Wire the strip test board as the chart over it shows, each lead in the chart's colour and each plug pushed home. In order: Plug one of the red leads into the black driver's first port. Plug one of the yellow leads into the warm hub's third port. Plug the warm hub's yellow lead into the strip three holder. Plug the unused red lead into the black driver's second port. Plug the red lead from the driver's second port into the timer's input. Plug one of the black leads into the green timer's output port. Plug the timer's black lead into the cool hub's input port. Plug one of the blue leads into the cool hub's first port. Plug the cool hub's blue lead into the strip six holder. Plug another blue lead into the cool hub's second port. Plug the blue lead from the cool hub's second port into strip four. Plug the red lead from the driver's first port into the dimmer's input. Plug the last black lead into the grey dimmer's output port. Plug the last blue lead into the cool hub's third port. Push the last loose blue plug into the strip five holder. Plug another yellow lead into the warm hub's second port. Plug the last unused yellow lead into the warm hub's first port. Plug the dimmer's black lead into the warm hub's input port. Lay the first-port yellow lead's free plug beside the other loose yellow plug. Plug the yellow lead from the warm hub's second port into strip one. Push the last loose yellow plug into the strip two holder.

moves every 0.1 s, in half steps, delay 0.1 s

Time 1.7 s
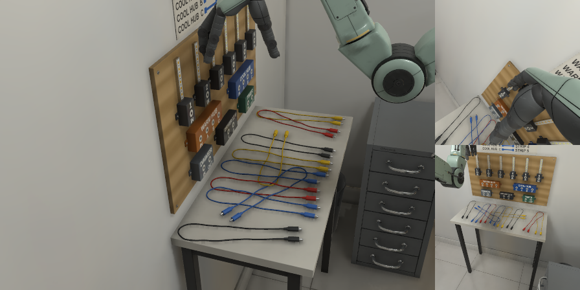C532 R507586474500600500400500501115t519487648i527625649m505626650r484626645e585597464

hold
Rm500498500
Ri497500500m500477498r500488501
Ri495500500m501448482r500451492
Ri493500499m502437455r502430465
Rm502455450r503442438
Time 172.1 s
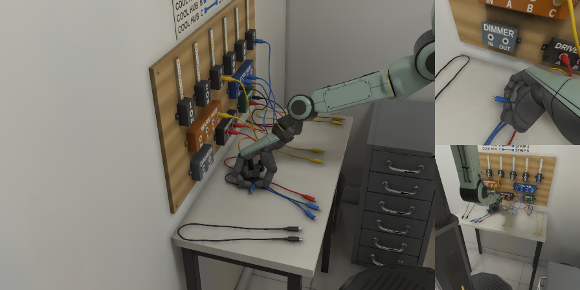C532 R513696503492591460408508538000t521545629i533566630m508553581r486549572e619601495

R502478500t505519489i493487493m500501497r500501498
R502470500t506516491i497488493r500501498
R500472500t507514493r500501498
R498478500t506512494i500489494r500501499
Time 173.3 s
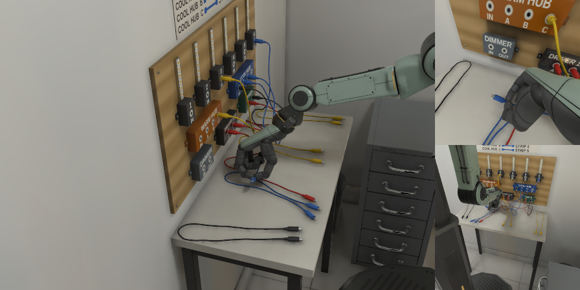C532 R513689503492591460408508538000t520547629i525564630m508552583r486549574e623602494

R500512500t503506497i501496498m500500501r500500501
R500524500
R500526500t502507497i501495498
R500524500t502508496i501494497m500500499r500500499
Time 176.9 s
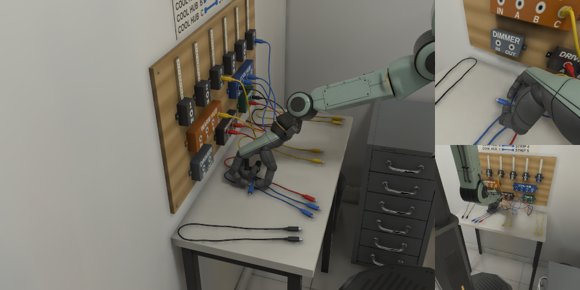C532 R512695501491591460404503528007t522538629i524575631m508552590r486548580e619601495

R500510498500498500500
R502504498t501504498i501495498m500500498r500500498
Rt501509496i502491495m500499496r500500496
R500502500t501511496i502490495
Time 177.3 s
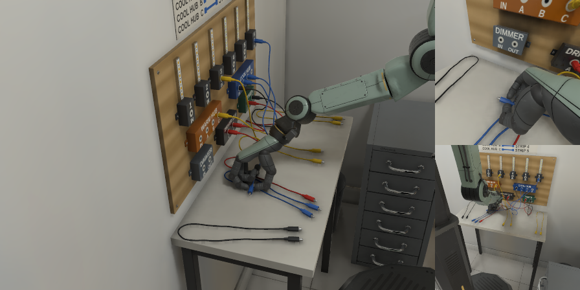C532 R511697500492591460404503527003t523540627i524572629m508552588r486548578e616601496

Rt501514494i502488494m500500496r500500496
Rt502517492i503485492m500500496r500500497
Rt502516493i503486493m500500496r500500497
Rt501512495i502488495m500500496r500501497
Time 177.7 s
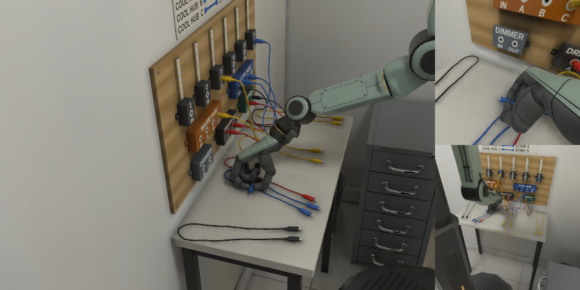C532 R511697500492591460404503527000t523544627i525569629m508552583r486548574e616601496

Rt501508497i500491497m500500496r500501497
Rt501510496i496491496m500500496r500501497
R500496500t502512495i501488494m500500497r500501497
R502488500t503515493i503486492m500501498
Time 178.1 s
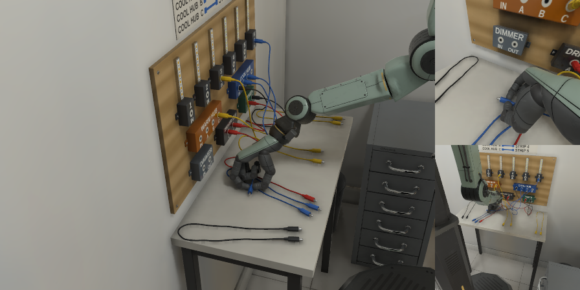C532 R511696500492591460404503527000t522544628i524569630m508552578r486550570e616601496

R500476500t502516492i503484491r500501498
R500470500m500502499r500502499
R500472500t502513493i498487493m500502498r500502499
R500480500t502510495i498491495r500501499
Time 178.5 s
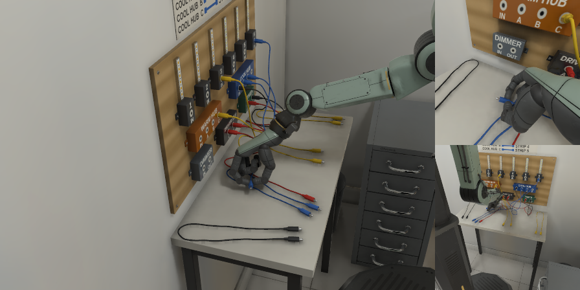C532 R511691500492591460404503527000t522545628i528568631m508554576r486552567e619601495

R500490500i499490495
hold
Rm500499501
hold
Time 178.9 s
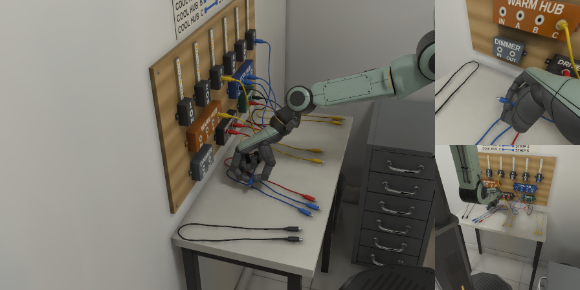C532 R511689500492591460404503527000t522544628i525568631m508554575r486552567e620602494

R500498498
R504490496502500498500
R507480493501502494500
R517468488503506490500
R529460485505512485500t502512494i501488493r500500501
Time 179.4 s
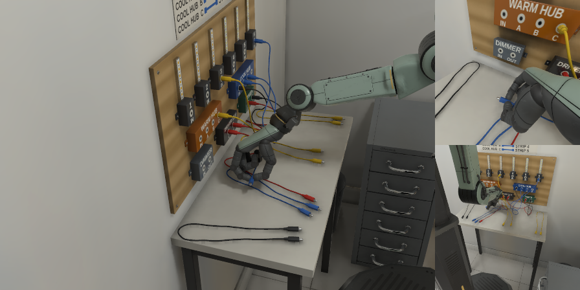C532 R512687499494592461404505527000t522544628i525568631m508554576r486552567e622602494

R540456482504518481500t502514493i502486492
R548454481504522480500t503516492i503484491
R551450489506530477500t503518490i504483489
R552446499506538477500t504521488i503480487
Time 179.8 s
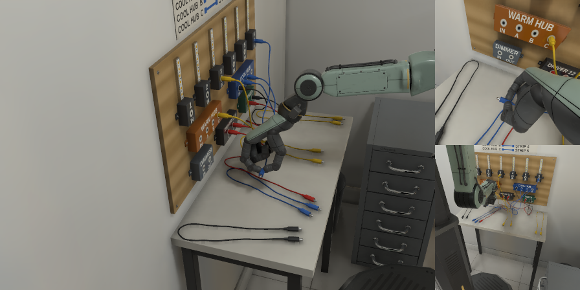C532 R521678496501593464410516540000t522545629i526568631m508554576r486552567e632602491

R546438516508548481500
R539430532509554485500
R528418556511562493500
R516406577514572499500
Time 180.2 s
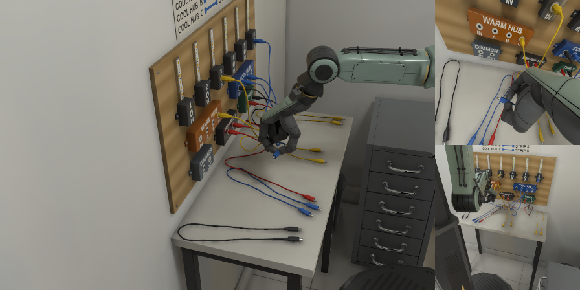C532 R531664499501595469432523570000t521545629i524568631m508554576r486552567e640601491

R503400590514576503500
R488400600515576507500
R472406603515574509500
R460416602517570508500
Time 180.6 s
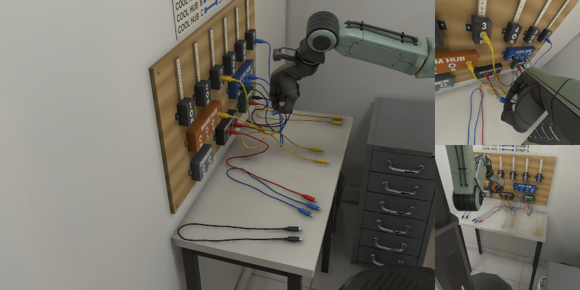C532 R532642519484597483480514597000t521545629i524568631m508554576r486552567e635601492

R449432594517564506500
R440448580515556507500
R444466560513542505500
R456480541508528501500
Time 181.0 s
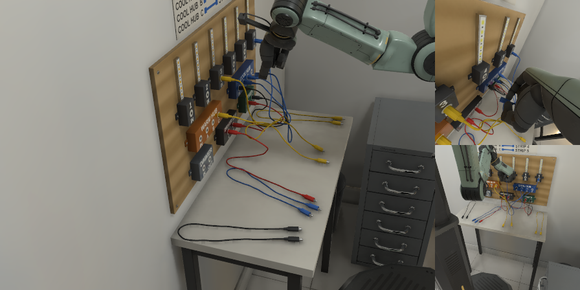C532 R521627540473596504528504596000t521545629i524568632m508554576r486552567e612601495

R474490521504516500500
Rt504520489
R498498500502500500500t503518490i504482488
Rt503514493i503486491m500501499r500500499
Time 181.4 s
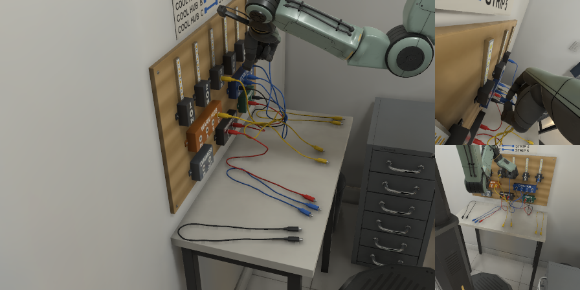C532 R515624546474596511541500591000t521545629i524568632m508554576r486552567e601599497

R500500500t502509495i502490494
hold
hold
hold
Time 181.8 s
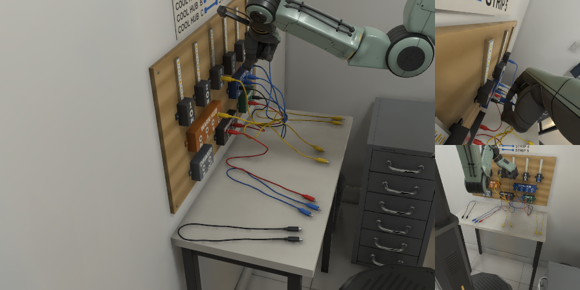C532 R515624546474596512540500591000t521544629i524568631m508555575r486552567e601599497

hold
hold
hold
hold
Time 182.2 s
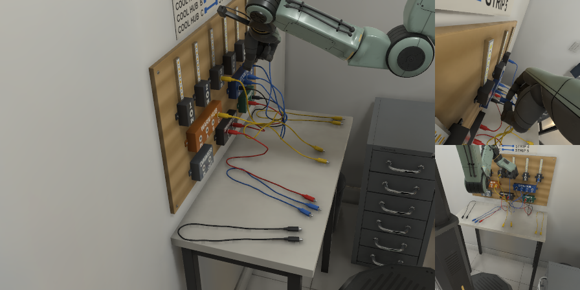C532 R515624546474596512540500591000t521544629i524568631m508555575r486552567e601599497

hold
hold
hold
hold
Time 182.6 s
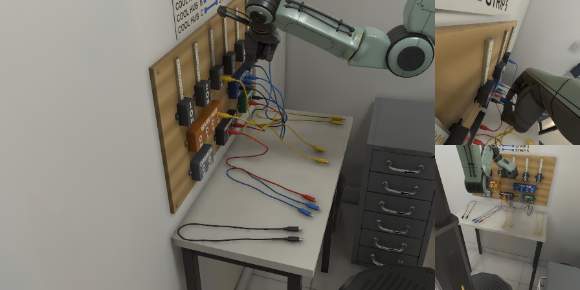C532 R515624546474596512540500591000t521544629i524568631m508555575r486552567e601599497

hold
R494500503500500502500
R490502505503502506500
R490502505
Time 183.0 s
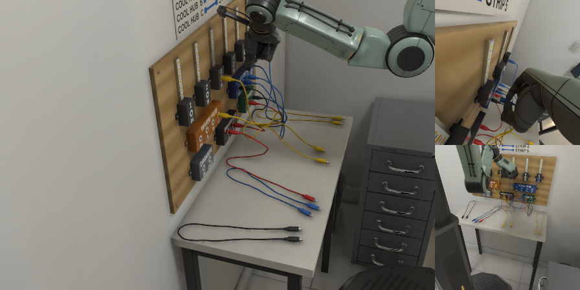C532 R514624546473596512540500591000t521544629i524568631m508555575r486552567e601599497

R492500505
R490498505500500502500
R486500505
R486500505
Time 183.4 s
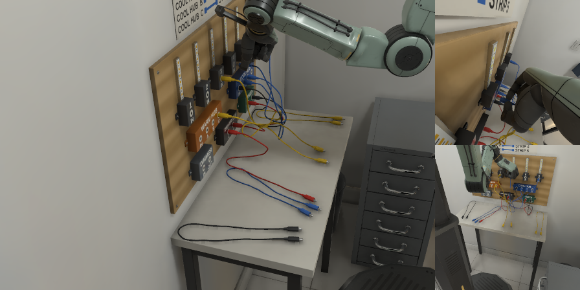C532 R512624547471595513541500591000t521544629i524568631m508555575r486552567e600598497

R486498505
R486498503
R486500503t502512494i503488492m500499501r500500501
R484500506t503514493i503486491
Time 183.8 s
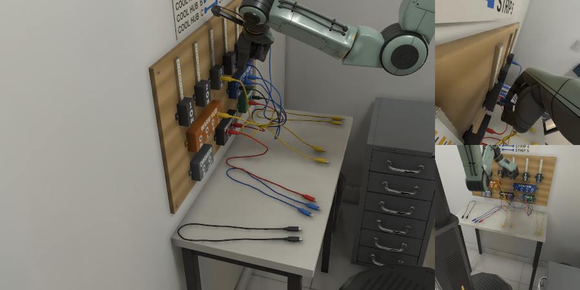C532 R510624548471595513541500591000t521544628i524568631m508555575r486552567e598598497

R484500506t503516492i503484490
R482500506t505517491i503482488
R482500506t506519490i504480487
R482500506t507520489i505479486
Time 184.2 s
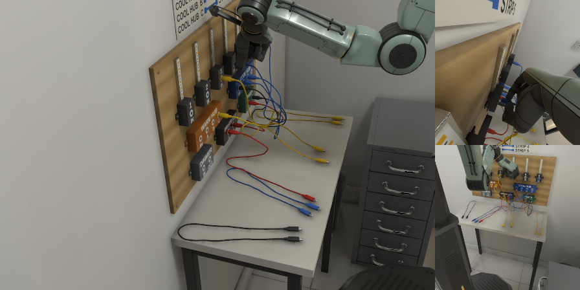C532 R509624549471595513542500591000t518545628i524569631m508554576r486552567e597597498

R484500506
hold
hold
R490500503t503510495i502489494
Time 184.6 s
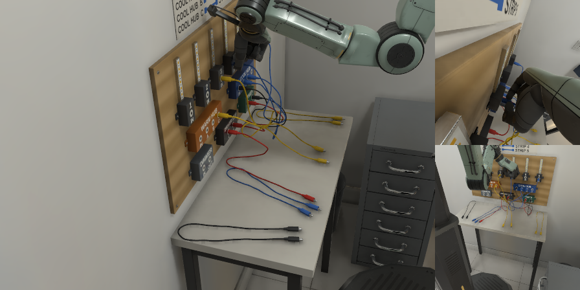C532 R508624549471595513542500591000t518545628i524568631m508554576r486552567e596597498

R494500501t499500500i500499500
Rt500499500i500501500
R496500500
Rt501499500i500501500
